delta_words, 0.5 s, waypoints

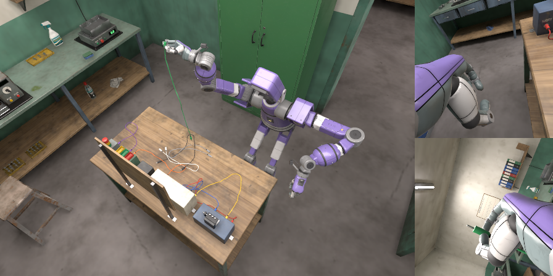R -269 716 1064, -86 -35 -37, -40 0 92, 0, tips 18 36 105, 19 55 107, 7 45 63, -11 43 56. L 385 1485 641, -24 97 5, 21 0 98, 11, tips 17 -28 106, 18 -66 108, 7 -43 74, -10 -40 66. Base. Camera 2427, -6 81 58, 100 8 0

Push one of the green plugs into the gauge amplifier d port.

R right 0t503517491i504481486m500500500r500500500 L open 1t500501500i500500500m500499499r500500500 B500500500
